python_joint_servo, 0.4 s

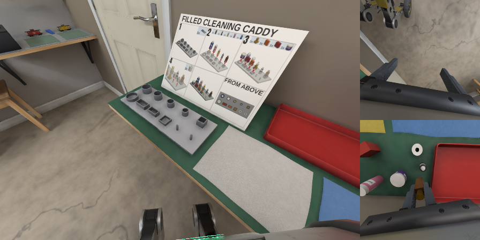R joints 65 128 -69 102 105 -87 7, 157 -602 86, 0 0 -100, 51 86 0, 19. L joints -62 83 90 122 102 -115 27, 272 419 135, 0 0 -100, 0 100 0, 110. Torso joints 272. Base. Head -5 48. Camera 119 -7 344, 67 -6 -74, -9 -100 0
right.servo_j([1.137, 2.229, -1.213, 1.777, 1.825, -1.524, 0.122])
right.gripper.move(0.019)
left.servo_j([-1.087, 1.442, 1.575, 2.127, 1.788, -2.012, 0.475])
left.gripper.move(0.110)
torso.move(0.272)
base.move(0.000, 0.000, 0.000)
head.move(-0.086, 0.837)

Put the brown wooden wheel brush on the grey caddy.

right.servo_j([1.103, 2.194, -1.034, 1.876, 1.870, -1.626, 0.170])
right.gripper.move(0.015)
